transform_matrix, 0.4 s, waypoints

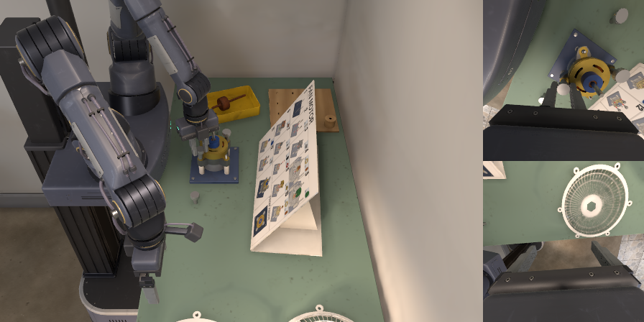R 230 -542 256, 0 0 -100, 0 -100 0, 110. L 276 -58 114, 0 0 -100, 90 44 0, 24. Base. Camera 402 -1026 1086, 0 69 -73, 100 0 0
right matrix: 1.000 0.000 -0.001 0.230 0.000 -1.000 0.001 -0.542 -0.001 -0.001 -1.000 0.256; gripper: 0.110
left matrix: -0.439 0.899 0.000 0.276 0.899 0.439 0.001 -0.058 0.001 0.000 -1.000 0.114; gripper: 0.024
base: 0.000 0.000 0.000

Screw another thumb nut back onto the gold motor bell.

right matrix: 1.000 0.000 -0.002 0.231 0.000 -1.000 0.000 -0.542 -0.002 0.000 -1.000 0.256
left matrix: 0.434 0.901 0.002 0.276 0.901 -0.434 0.004 -0.058 0.004 0.000 -1.000 0.115; gripper: 0.000
